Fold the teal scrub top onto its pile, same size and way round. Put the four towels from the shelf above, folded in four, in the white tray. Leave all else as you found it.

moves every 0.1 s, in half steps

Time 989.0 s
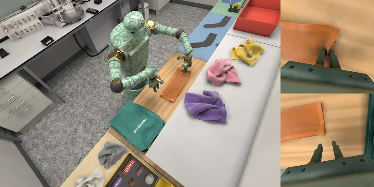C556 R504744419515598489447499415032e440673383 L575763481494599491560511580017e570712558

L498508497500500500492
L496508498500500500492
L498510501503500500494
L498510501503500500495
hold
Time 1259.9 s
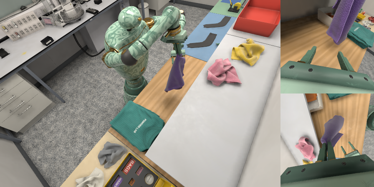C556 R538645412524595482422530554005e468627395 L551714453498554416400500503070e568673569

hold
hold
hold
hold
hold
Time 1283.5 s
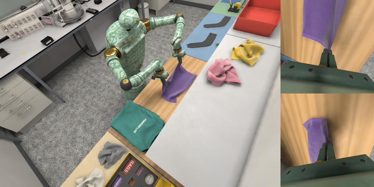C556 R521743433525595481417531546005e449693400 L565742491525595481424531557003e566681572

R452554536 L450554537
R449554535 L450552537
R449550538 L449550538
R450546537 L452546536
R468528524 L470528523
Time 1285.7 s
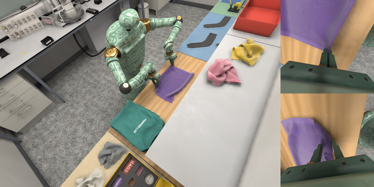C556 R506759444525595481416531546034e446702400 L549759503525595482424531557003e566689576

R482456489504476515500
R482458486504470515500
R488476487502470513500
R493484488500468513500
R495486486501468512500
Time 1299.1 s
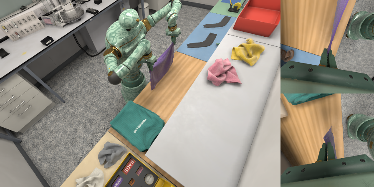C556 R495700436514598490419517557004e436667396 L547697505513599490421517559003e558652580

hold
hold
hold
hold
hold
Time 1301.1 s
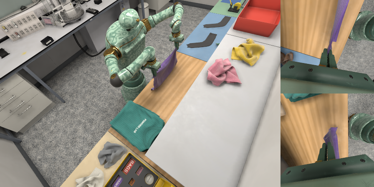C556 R503712430513599490419517557004e438673395 L555709499513599490421516559003e562659576

R538550471500500500500 L538550471
R540548470 L538550471501500502500
R541548472 L538550471
R540548473500498500500 L538548471501500502500
R537548473501498502500 L538548471
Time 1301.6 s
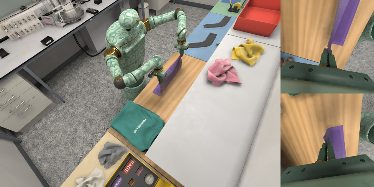C556 R512724423512599490419516557004e442681396 L565721492511599491421514560003e565668569

R538548471503500500500 L538550471501500502500
R538550471503500500500 L538550471501500502500
R538550471501500502500 L538550471501500502500
R538548471 L538550471501500502500
R541546472500500500500 L541546472501500502500
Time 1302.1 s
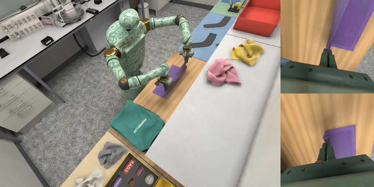C556 R524739414510599492419513557004e448688399 L576736483509599493421511560003e566677560

R543544471501500502500 L540544470501500502500
R543544468 L542544469
R540540470 L540540470501502502500
R524524482 L526524481
R509506496
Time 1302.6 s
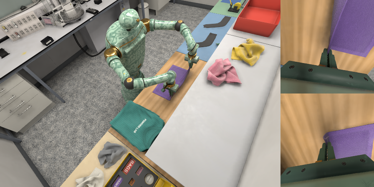C556 R533749408508599493419511557004e456693403 L585745477507600494421509560003e565685550

hold
hold
hold
R500498500501500502500
hold
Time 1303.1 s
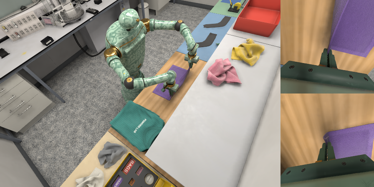C556 R533749408508599493419511557004e456693403 L585745477508600494421510560003e565685551

R498498501
hold
hold
hold
R488486511499498498500 L482486513496500495500
R476476521498498497500 L468474527494500492500e507474547
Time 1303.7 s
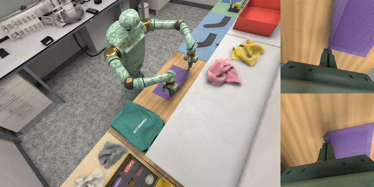C556 R532748408509599493419511557004e456693403 L584744477509599493421511560003e565684552

R468472527496500495500 L457470537493500490500
R468480527496500495500 L457478537493500490500
R466494528496500495500 L456492535490500487500
R462504529496500495500 L455504533488500487500
R460512530495500494500 L454512532486500485500
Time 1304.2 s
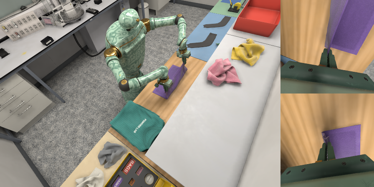C556 R522745416514598489420518557004e447692399 L572741488522596483423527558003e566681567

R463516527495498494500e470508487 L456518531488500484500
R465522526495498494500e473510490 L458524531489500486500
R466524525495500494500e474514492 L460530530489500486500
R468528527497500492500 L462532529489500486500
R466532525496500495500 L463534527489500486500
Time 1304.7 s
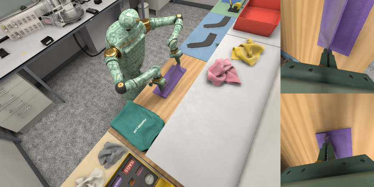C556 R513751423521597485421526555004e440696396 L561749496535590474428543554003e566686576

R467532522496500495500 L464536525489500486500
R470532523496500495500 L465540526490500487500
R471532522495500494500 L465540526490500487500
R473530520496500495500 L468538524492500489500
R482516513 L480524513
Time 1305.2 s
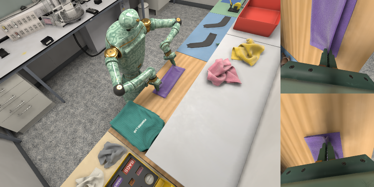C556 R506760429525595482422531555004e435701396 L553759502544583467433555550003e565695580

R494504505
L498500501
L500498503499500498500
R500500500499500498500
L500500500
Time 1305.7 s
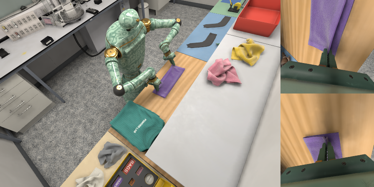C556 R506760429525595481422531555004e435702396 L553759502545583467434556550003e564696580

hold
R498498501
hold
hold
hold
R500500500500500500530 L500498500500500500529
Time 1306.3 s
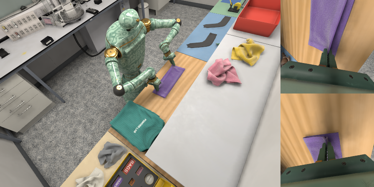C556 R506760429525595481422531555004e435702396 L553759502545583467434556550003e564696580

hold
hold
hold
hold
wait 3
R478500517505500506500 L486498511508500511500
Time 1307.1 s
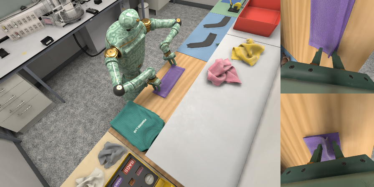C556 R506760429525595481422531555034e435702396 L553759502545583467434556550032e564696580

R457498529510498513500 L474494522517500522500
R458490527508494514500 L474486519515492526500
R470482513503490510500 L486482511508482524500
R481474502499484506500 L495482504502476523500
R485470496498482504500 L500480500500472520500
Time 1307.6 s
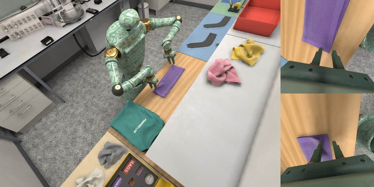C556 R498758433517598487417522551034e432699395 L548757505530593477421537548032e565691580

R488466494498480504500 L502478499499470518500
R488466491497480502500 L503478498498468517500
R482466483496476501500 L509484496498468517500
R474466475494472502500 L512490493499468516500
R469464466492470503500 L514494489499468516500
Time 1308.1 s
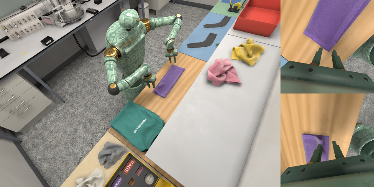C556 R493748430518598487407521530034e426692393 L550752504519597484404522520032e565687580

R468462464492470503500 L516494488498468514500
R468462464494470502500 L519496488500468513500e502488489
R468464464494470502500 L519496488500466513500
R467464462492468503500 L516496488498466514500
R468464464492468503500 L516496488498468514500
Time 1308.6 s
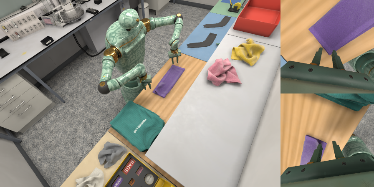C556 R484738420519597486402520501034e411685392 L555751501510599487401509490032e566685578

R468462464492470503500 L517496490501468514500
R471466467494472505500 L516496488500470513500
R480478480497482502500 L510496493499480508500
R492492493
hold
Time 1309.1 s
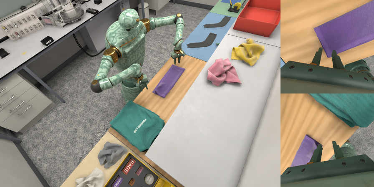C556 R479732413520597486403517482034e401682393 L558750499503599488405500469032e566684576

R500500500498500501500
hold
hold
B500501500
B500508500
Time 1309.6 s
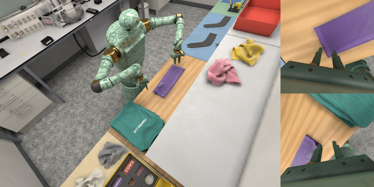C556 R479732413520597485403517481034e402682393 L558750499504599488405500469032e566684576

B500520500
B500534500
B500545500
B500552500
B500553500
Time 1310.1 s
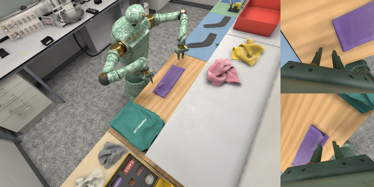C556 R492732431520597485403517481034e413682408 L571750516504599488405500469032e577684591

B500550499
B500542499
B500530500
B500516501
hold
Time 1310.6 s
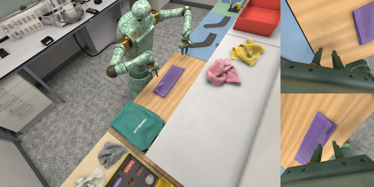C556 R502732444519597485403516482034e424682423 L581750529503599488405500470032e589684606

hold
hold
hold
R502502499500498500512 L501498504
R505516484502486503500 L502484516499506498500
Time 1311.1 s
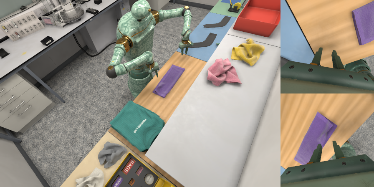C556 R502732443520597486403517480046e424682423 L581749529504599488405500470032e588684606

R510530470503474508500 L504470532499510496500
R514536465503468508500 L508464541499512496500
R515538464503466508500 L509466543499514496500
R515538464504466509500 L508466541499514496500
R515536464504466509500 L508464541500514497500
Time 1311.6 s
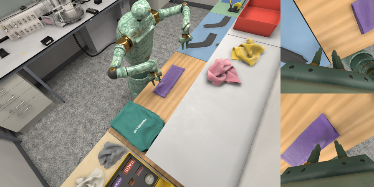C556 R505742433514599495412510453046e426685423 L583740540506599486402504482032e586681618

R514538465505466506500 L511466544502514496500
R513540468505466506500 L512468546502514493500
R513540470506466505500 L515470546504516492500
R512542473508466504500 L519470548506516491500
R511544474507466502500 L520472550507516490500
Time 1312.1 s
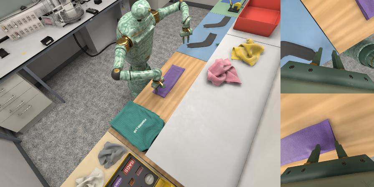C556 R509754425508600505431509428046e432688422 L587732552511599487401511496032e581679630

R509540476507468502500 L519472548507516490500
R506524485504480502500 L511482532
L503494510502504499500
hold
hold
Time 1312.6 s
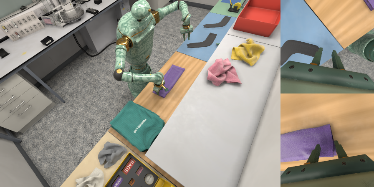C556 R510758422506599508440510421046e436690422 L589729557514598489401514503032e579679636

R496516501
R496532501
R496536501
R498526501
R498514501
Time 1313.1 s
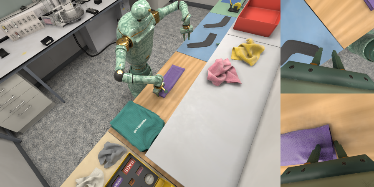C556 R509764422506599508440510421046e436692422 L589729557514598489401514503032e579679636

hold
hold
hold
R498506501500500500490 L500498500
R498506501500500500490
R499506498501500502490
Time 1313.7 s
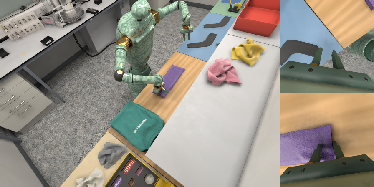C556 R510764423507599508440511421028e436692422 L589729558514598489401514503032e579679636

R499506498501500502490
R497506500500500500490
R496506498498500501490
R496508498498500501491
R496508498498500501491
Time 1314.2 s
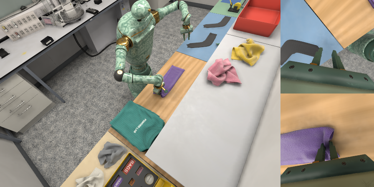C556 R510764423507599508440511421014e436692422 L589729558514598489401514503032e579679636

R496508498500500503493
R496508498500500503493
R497508500498500501494
R496508498498500501494
R496510498500500503494
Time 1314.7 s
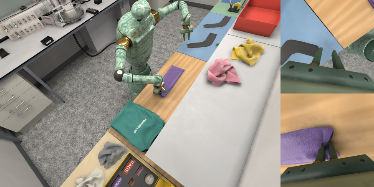C556 R510764423507599508440511420012e436692422 L589729558514598489401514503032e579679636

hold
hold
R497510500498500501500
hold
hold
R503480508503500498500
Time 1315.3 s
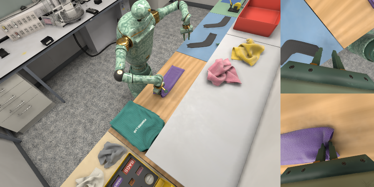C556 R510764423507599508440511420012e436692422 L589729558514598489401514503032e579679636

R510452517506500495500
R518436524506500495495
R521434532506500498495e513472498
R525438536503500500500
R526444538498500501500
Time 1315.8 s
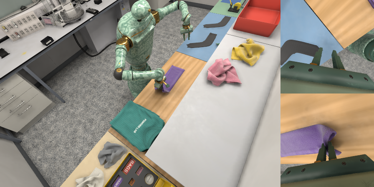C556 R514751428510599513441516421008e437687422 L589729557514598489401514503032e579679636

R527448540495500504500
R529450543494500505500
R535458547492500506500
R535466551490500507500
R537472553489500508500
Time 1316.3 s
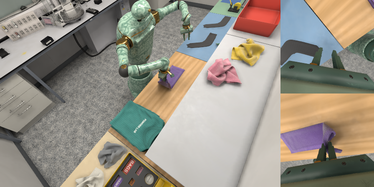C556 R523738441505600507440509421008e449681423 L589729557514598489401514503032e579679636

R537474553489500508500
R538482554489498508500
R538492554487498510500
R539500556487500510500
R539504556487500510500
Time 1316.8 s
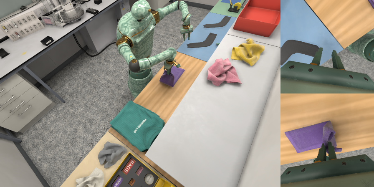C556 R533734455497600496440495420008e469676428 L589729557514598489401514503032e579679636

R538510554487500510500
R538516554486500511500
R538522554484500509500
R537524553486500508500
R534528549487500510500
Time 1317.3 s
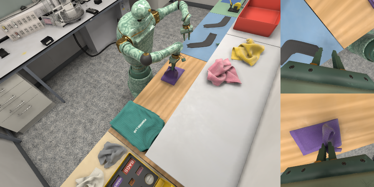C556 R544739469488598484441480422008e490675441 L589729557514598489401514503032e579679636

R533534548487500510500
R533538548488500507500
R533538548488498507500
R531540544489498508500
R529544543490500507500
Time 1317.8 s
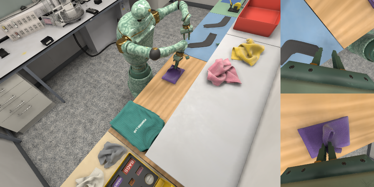C556 R552748481480595474443467424008e505680459 L589729557514598489401514503032e579679636

R529546543489500506500
R527544540491500504500
R516526525494500502500
R506508508
R500500500
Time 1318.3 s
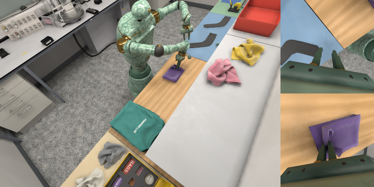C556 R559757489476591468445460427008e512686473 L589729557514598489401514503032e579679636

hold
hold
R500498500498500501530
hold
hold
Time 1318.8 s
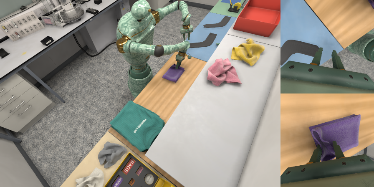C556 R559758489476591467445459427038e512686473 L589729557514598489401514503032e579679636

hold
hold
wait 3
R503504510511500492500
R506508521522500483500
R510508527527500480500
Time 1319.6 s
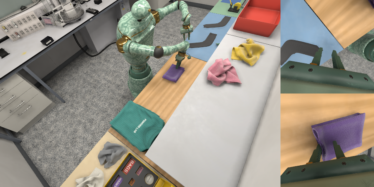C556 R560758491481595474443468425038e510687469 L589729557514598489401514503032e579679636

R515504534526500481500
R521502542522500483500
R525500546520500487500
R520486537516500491500
R512472523511500492500
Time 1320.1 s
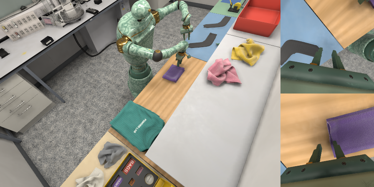C556 R565758501494600493440491421038e509692466 L589729557514598489401514503032e579679636

R504458509507500492500
R500454500506500495500
R499466498
hold
hold
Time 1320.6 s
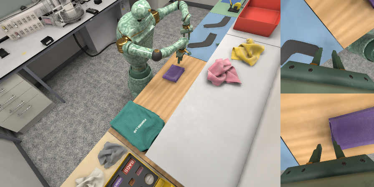C556 R566750502498600498440497420038e507688463 L589729557514598489401514503032e579679636

hold
hold
hold
R480508473500500500532
R462516446502500499500
R451520431503500498500
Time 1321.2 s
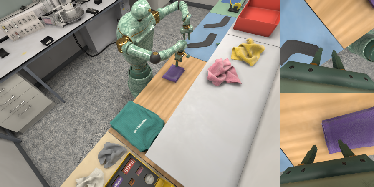C556 R562752497498600498440497420070e504689457 L589729558514598489401514503032e579679636

R453520433503500498500
R457520439
R465520449502500499500
R477524470
R492528489
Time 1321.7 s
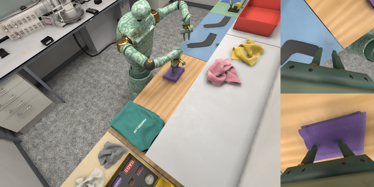C556 R552758483500600500440500420070e492692444 L589729557514598489401514503032e579679636

R500528500
R501526502
R498516501
hold
hold
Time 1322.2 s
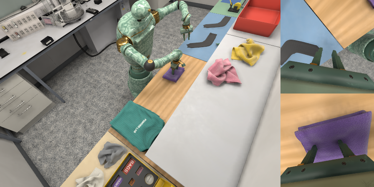C556 R552762482500600500440500420070e492695444 L589729557514598489401514503032e579679636

R494506502500512500500
R490506503500526500500e493518498
R488506504501532502500
R488504504501532502500
R487504502501532502500
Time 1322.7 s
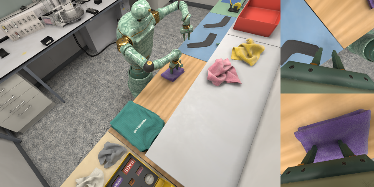C556 R550762483501600500424500436070e491697443 L589729558514598489401514503032e579679636

R487504502500532500500
R485506504498532501500
R485506504500532503500
R484504502501532502500
R486504501501530502500
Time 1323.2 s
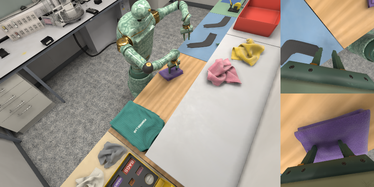C556 R547762484501600500409501459070e489699442 L589729558514598489401514503032e579679636

R490506500500520503500
hold
hold
R496504501500500500500
R496504501500502500500
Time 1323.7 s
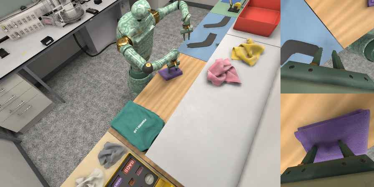C556 R546762484501600500407501464070e488700442 L589729557514598489401514503032e579679636

R491506502500514500500
R487506502500528503500
R482504503500534503500
R481504502501536502500
R481506502500536500500
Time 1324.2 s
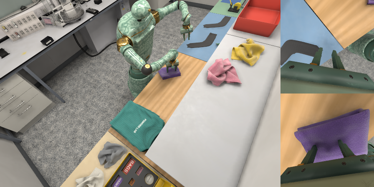C556 R544762484500600500401500486070e486702441 L589729557514598489401514503032e579679636

R481506502498536501500
R481504502500536503500
R481504502501536502500
R480506503501536502500
R480506503500536503500
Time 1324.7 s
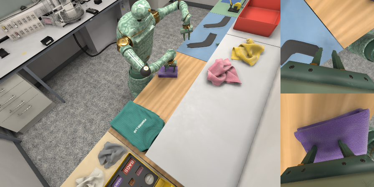C556 R540762485501600500402501517070e483705439 L589729557514598489401514503032e579679636

R480504503500534503500
R480504503501534502500
R480506503501536502500
R477504502500536503500
R477504502498536501500
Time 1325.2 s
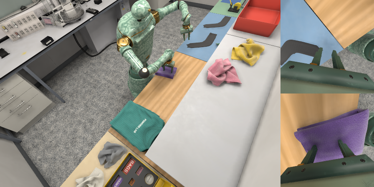C556 R535762485500600500412500547070e480708438 L589729557514598489401514503032e579679636

R480506503500532500500
R487504502501522502500
R491504502
hold
hold
